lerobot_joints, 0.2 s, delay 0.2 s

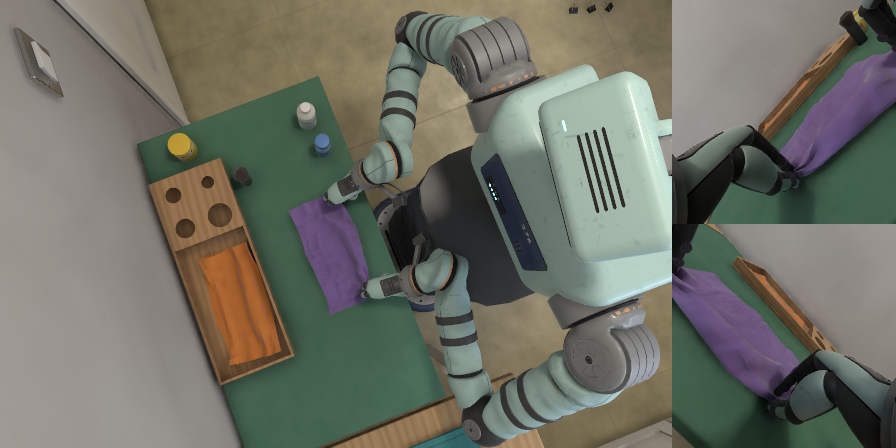R joints 2 39 -43 138 20 -98 87, 320 -168 14, 10 0 -99, 99 -1 10, 1, tips 13 28 105, 14 47 106, 6 36 62. L joints 38 29 -84 126 23 -124 132, 332 35 19, 31 -2 -95, -95 4 -31, 0, tips 12 -30 105, 14 -43 105, 5 -38 53. Torso joints 280. Base. Camera 386 -3 1165, -4 -10 -99, -93 36 0
{"right_j1.pos": 2.0, "right_j2.pos": 39.3, "right_j3.pos": -42.5, "right_j4.pos": 137.9, "right_j5.pos": 20.0, "right_j6.pos": -97.8, "right_j7.pos": 86.8, "right_grip.pos": 1, "right_thumb_x.pos": 12.7, "right_thumb_y.pos": 28.0, "right_thumb_z.pos": 104.7, "right_index_x.pos": 13.9, "right_index_y.pos": 46.8, "right_index_z.pos": 105.6, "right_middle_x.pos": 5.7, "right_middle_y.pos": 36.2, "right_middle_z.pos": 62.4, "left_j1.pos": 38.4, "left_j2.pos": 29.0, "left_j3.pos": -83.5, "left_j4.pos": 125.9, "left_j5.pos": 22.5, "left_j6.pos": -123.5, "left_j7.pos": 132.2, "left_grip.pos": 0, "left_thumb_x.pos": 12.3, "left_thumb_y.pos": -30.3, "left_thumb_z.pos": 105.5, "left_index_x.pos": 14.0, "left_index_y.pos": -43.0, "left_index_z.pos": 105.5, "left_middle_x.pos": 5.1, "left_middle_y.pos": -37.7, "left_middle_z.pos": 53.2, "t1.pos": 279.6, "forward.pos": 0.0, "left.pos": 0.0, "turn_left.pos": 0.0}

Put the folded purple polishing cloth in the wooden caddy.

{"right_j1.pos": 2.6, "right_j2.pos": 39.1, "right_j3.pos": -42.3, "right_j4.pos": 137.3, "right_j5.pos": 20.3, "right_j6.pos": -97.7, "right_j7.pos": 86.6, "right_grip.pos": 0, "right_thumb_x.pos": 13.0, "right_thumb_y.pos": 37.9, "right_thumb_z.pos": 104.5, "right_index_x.pos": 14.6, "right_index_y.pos": 39.0, "right_index_z.pos": 103.9, "right_middle_x.pos": 5.7, "right_middle_y.pos": 36.1, "right_middle_z.pos": 62.4, "left_j1.pos": 38.4, "left_j2.pos": 29.0, "left_j3.pos": -83.5, "left_j4.pos": 125.8, "left_j5.pos": 22.5, "left_j6.pos": -123.5, "left_j7.pos": 132.2, "left_grip.pos": 0, "left_thumb_x.pos": 13.5, "left_thumb_y.pos": -46.3, "left_thumb_z.pos": 99.9, "left_index_x.pos": 16.6, "left_index_y.pos": -28.6, "left_index_z.pos": 99.6, "left_middle_x.pos": 5.1, "left_middle_y.pos": -37.8, "left_middle_z.pos": 53.1, "t1.pos": 279.5, "forward.pos": -0.1, "left.pos": -0.1, "turn_left.pos": 0.0}
